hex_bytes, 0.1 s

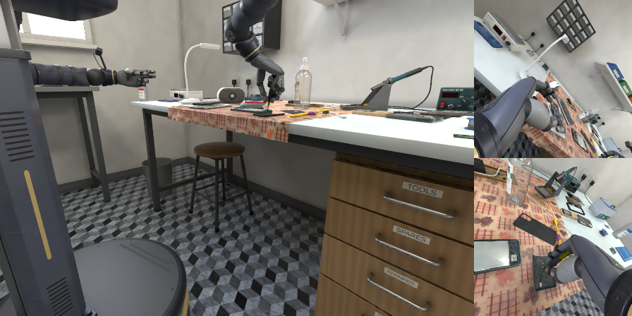R 104 40 801, 1 99 11, 99 -2 11, 4, tips 15 37 124, 25 55 126, 6 55 125, -10 42 58, -22 41 52. L -382 -48 1109, 97 0 -24, -24 0 -97, 35, tips 15 -22 124, 24 -72 125, 6 -72 125, -10 -40 66, -22 -39 59. Base. Camera 856, 0 29 96, 100 0 0

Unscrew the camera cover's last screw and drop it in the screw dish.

80080580D80C80C801FFF800800800800800800800800800800800800800800800800800800800800800A3C800800800800800800800800800800800800800800800800800800
